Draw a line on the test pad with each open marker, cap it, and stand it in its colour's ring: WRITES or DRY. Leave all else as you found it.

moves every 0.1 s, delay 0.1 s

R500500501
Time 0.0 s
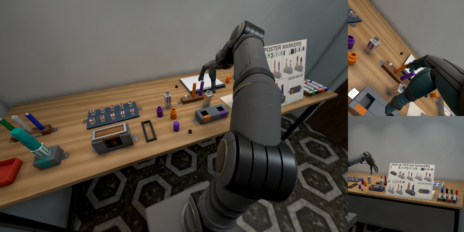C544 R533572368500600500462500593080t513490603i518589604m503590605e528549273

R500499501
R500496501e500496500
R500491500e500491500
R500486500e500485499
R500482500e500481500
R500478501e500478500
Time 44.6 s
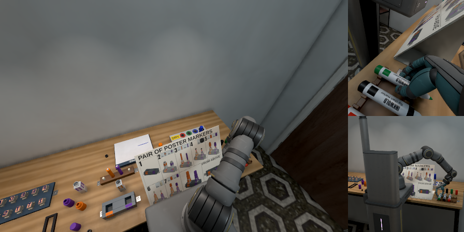C544 R584683345528590466408515463016t513524605i521553606m505552606e566588321

Rt501508497i499494498m500496497
Rt501511497m500495497
Ri499494498
R500498500i499494498m500495498
R500496500
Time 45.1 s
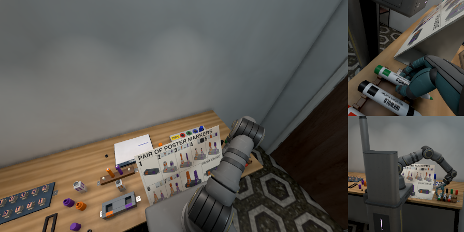C544 R584683345528590466408515463015t513525604i520552605m506552605e566588321

R500493501t501510497
R499489501
R495482505499501501500
R490475510499504501500
R483468520498507502500
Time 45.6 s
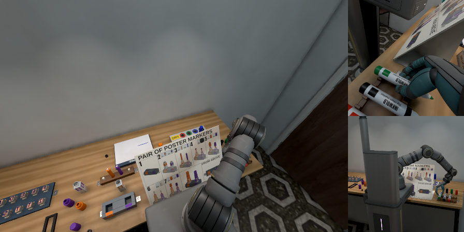C544 R578680351527590465408514465014t513524604i520552605m506551605e560587325

R475463529498510502500
R468460537497513503500
R463457541496515503500
R459457540495517504500
R455457536494518505500
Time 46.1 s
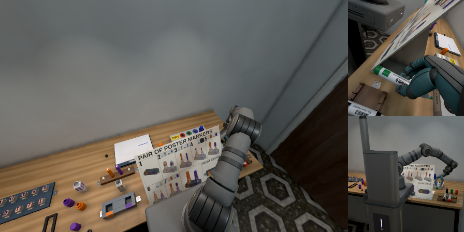C544 R567664363518589458403511479014t513524604i520552605m506551605e556586327

R450459529493520505500
R445462521491522505500
R440466514489524506500
R437471508487525506500
R434477503486526506500
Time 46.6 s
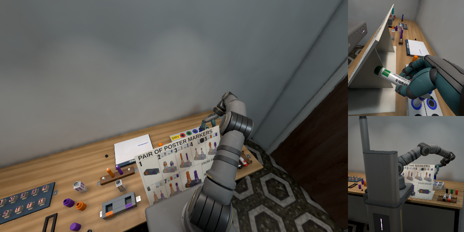C544 R541645375495583444401502513014t513524604i520552605m506551605e549582329

R432483498485526506500
R430491495484526506500
R429498494483526506500
R429505496482527505500
R429511498482527504500
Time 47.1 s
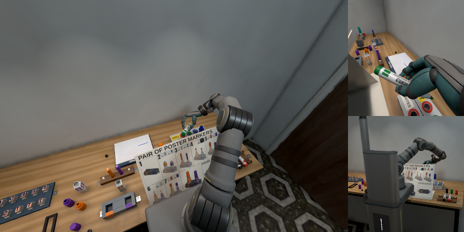C544 R510639374464566434413502549014t513524604i520552605m506551605e543573325

R430517501482526504500
R431522504482525503500
R433526509482524503500
R435529514482523502500
R438532520483522501500
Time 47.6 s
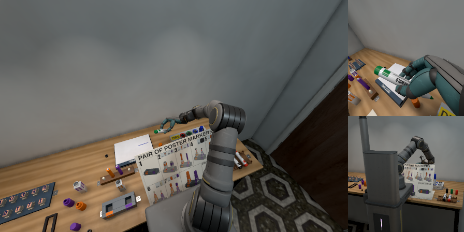C544 R482645375439547437434514574014t513524604i520552605m506551605e538572326

R440534525484521500500
R442536528485521500500
R444536528485520500500
R451535525486518500500
R460532520489515499500
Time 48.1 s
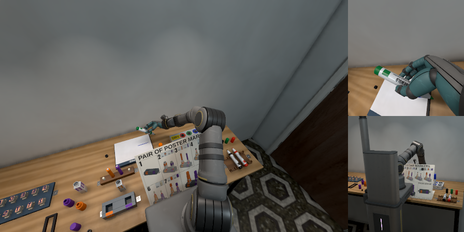C544 R452660387419530450461536585014t513524604i520552605m506551605e526588337

R473526514493510499500
R484519508496506499500
R493512504
R498506501500502500500
hold
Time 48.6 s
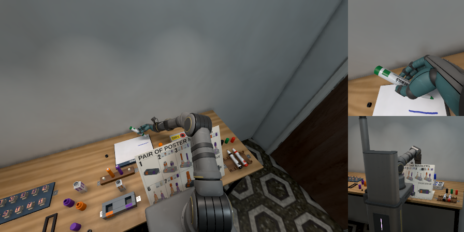C544 R442669392413526457471544585014t513524604i520552605m506551605e521595339

hold
hold
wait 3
R502500500
hold
hold
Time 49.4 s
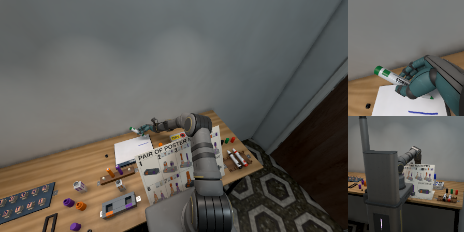C544 R442670392413526458472544586014t513524604i520552605m506551605e522595340

hold
R500499500
hold
R500501500
R499505500
R499510500
R498514500
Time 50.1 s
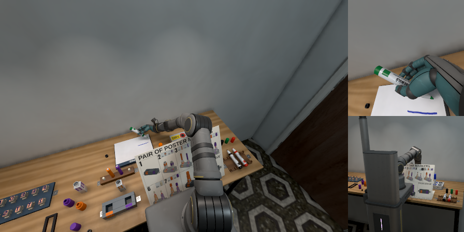C544 R442671392413526458472544586014t513524604i520552605m506551605e522596340

R497514499
R494512498
R489507495
R484503493
R480501492
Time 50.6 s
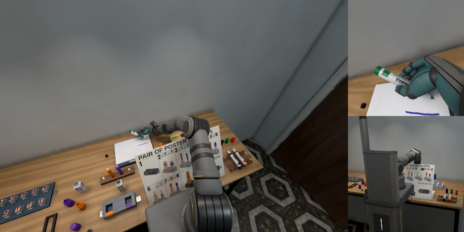C544 R439676391413526458472544585014t513524604i520552605m506551605e521600341

R479500492
R478500492
R478500491
R478500491e487500498
R479500491e486500498
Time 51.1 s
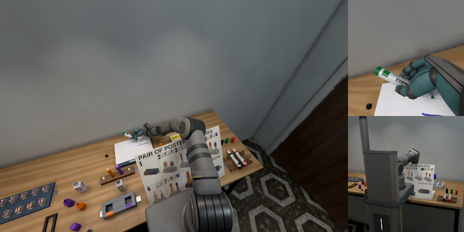C544 R429676387413526458472544585014t513524604i520552605m506551605e516601340

R481497492e489499498
R484493494
R489485496t502511497i499495499m499496499
R494478498
R498475499
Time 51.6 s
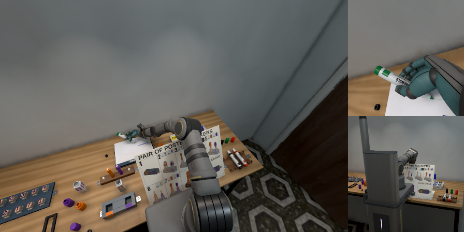C544 R422672384413526458472544586015t513525604i520553605m505551605e513598339

R500478500
R501485500
R501492500
R501497500
hold
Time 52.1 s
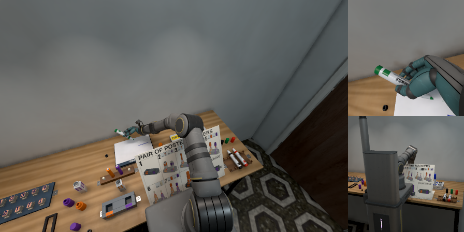C544 R422666384413526458472543586014t514525604i520553606m505551605e513594338

hold
R505495498500499498500
R512489495501498496500
R523479489502496493500
R532471484502494490500
R542463479503493486500t500511497i499494498
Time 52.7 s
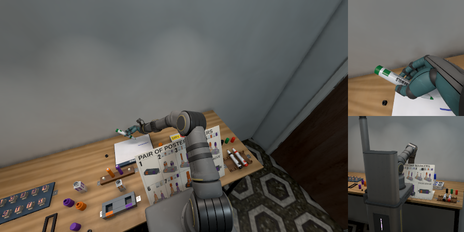C544 R427662382416532456472544585014t514525604i520553606m505551605e515588336

R549458476504492483500
R555456474505492479500
R558458474505492477500
R559462476506493474500
R560467478506493472500
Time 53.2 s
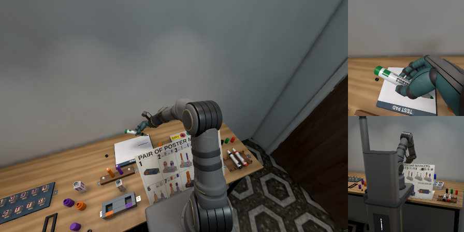C544 R450645371433556451476545586014t513525604i520552605m505552605e518563318

R559472482507494469500
R557478486507496468500
R554485491507497467500
R551491495507498467500
R548497501506498467500
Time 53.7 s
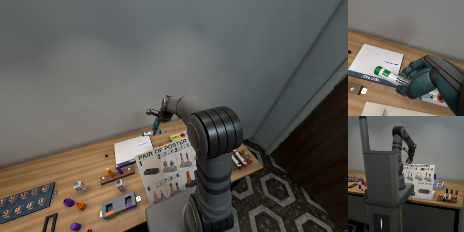C544 R481634358470584455490544589014t512525604i520552605m505552605e525550291

R545501506506499466500
R542506513506500466500
R540510517506501466500
R538514521506501466500
R536516525505502466500
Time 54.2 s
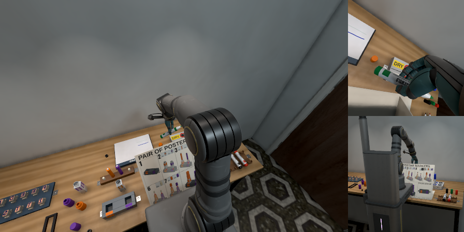C544 R504637363519591464512534593014t513525604i520552605m505552605e522550291

R534519530505502466500
R532522535504502466500
R531526539504502466500
R529529542503502466500
R527531543503502467500
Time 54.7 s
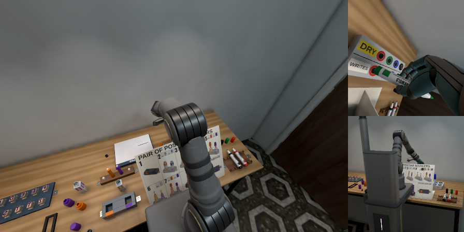C544 R514647384560573467530518594014t513525604i520552605m505552605e503563313

R525532542503502469500
R522530536503502474500
R518527528502501479500
R511520518501500487500
R506515509501500493500
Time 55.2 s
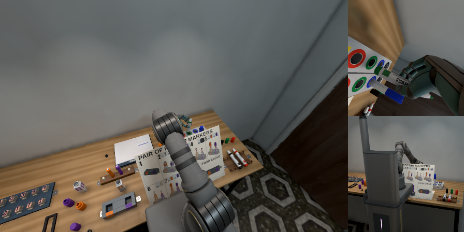C544 R524659398581548466537503593014t513525604i520552605m505552605e493587328

hold
hold
R500501501500499500500
hold
hold
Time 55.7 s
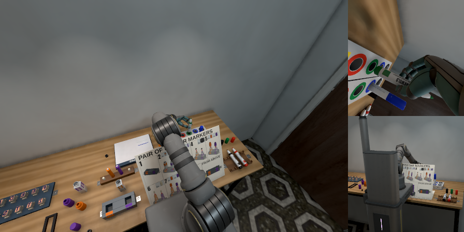C544 R524661399582546467537501593014t513525604i520552605m505552605e493590329

R501501500501500499500
R501503499
R501506499502500498500
R500508499502500498500
R500509500
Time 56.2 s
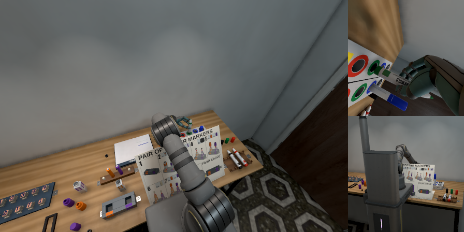C544 R524662399583545468537499593014t513525604i520552605m505552605e492591329

R500510500
R501512500
R501514500
R501516500
R500516500
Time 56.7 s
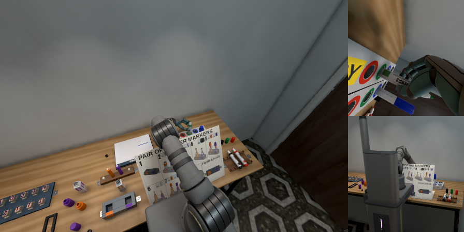C544 R524668399584545468537498593014t513525604i520552605m505552605e491596330

R500514500
R500510500t502510497
hold
hold
hold
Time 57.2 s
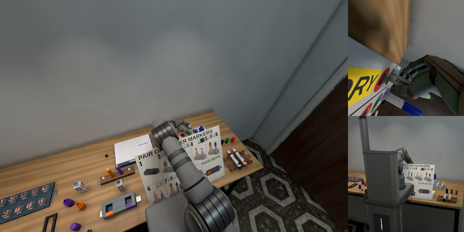C544 R524672399584545468537498593014t513525604i520552605m505551605e491599331

Rt501508498i499495499m500497499
Rt500503500i500498500m500499500
Rt500499500i500501500m500501500
Rt500499500i500501500m500501500
Rt500498500i500502500m500502500
Rt500498500i500503500m500503500
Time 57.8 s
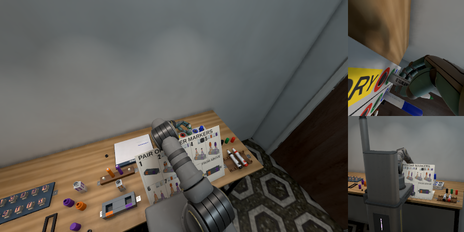C544 R524672399584545468537498593018t513523604i520554606m505553606e491599331

Rt500494500i500507500m500507500
Ri500507500m500508500
Rt500496500
hold
Rm500501499
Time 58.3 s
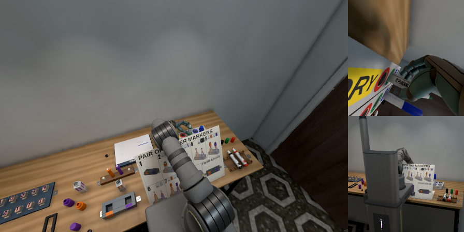C544 R524672399584545468537498593031t513517604i521561606m505561606e491599331

hold
hold
R499498501
R497496501
R493492503500500501500
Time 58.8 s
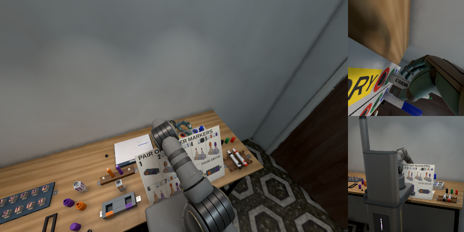C544 R524672399584545468537498593032t513517604i521562606m505562605e491599331

R490486504499499502500
R490474504496497505500
R492462503492496509500
R498447502488494515500
R503438500485492519500
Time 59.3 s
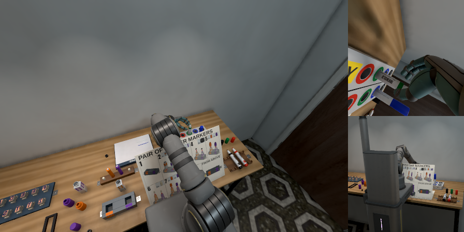C544 R520660401580550468532509594032t513517604i521562606m505562605e494588328

R510433498484491523500
R517434496484491524500
R526439494485491526500
R534446492487492527500
R544457490490492529500
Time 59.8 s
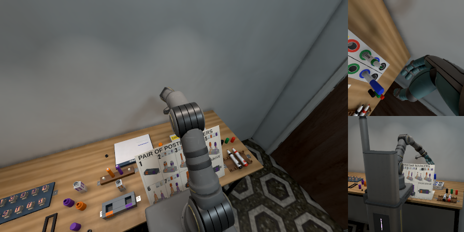C544 R527633399563569464510539592032t513517604i521562606m505562605e513564319

R553469488493494529500
R561486486497494528500
R564501485501495527500
R564517486505496524500
R562528487508497522500
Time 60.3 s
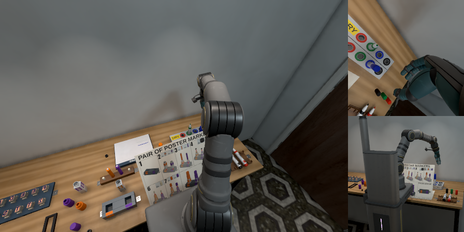C544 R552628393532588466484541590032t513517604i521562606m505562605e531558311

R559539488510497518500
R555546489512496516500
R550552490513496513500
R545555491514497512500e552521497
R541558492514497510500
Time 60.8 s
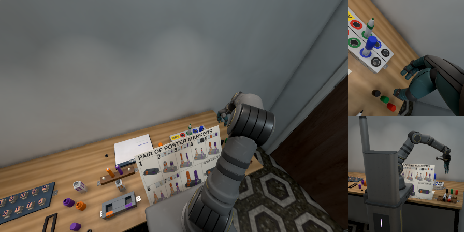C544 R579648384511598483470519594032t513517604i521562606m505562605e555561304

R538557493514497509500
R531551494511497507500
R524542496509498505500
R514529498506499503500
R507518499
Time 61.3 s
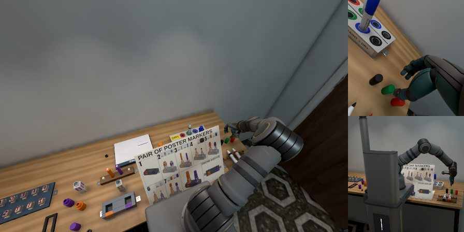C544 R591668382501600499466502594032t513517604i521562606m505562605e573573303

R502508500
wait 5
R499500501
hold
hold
R499500500
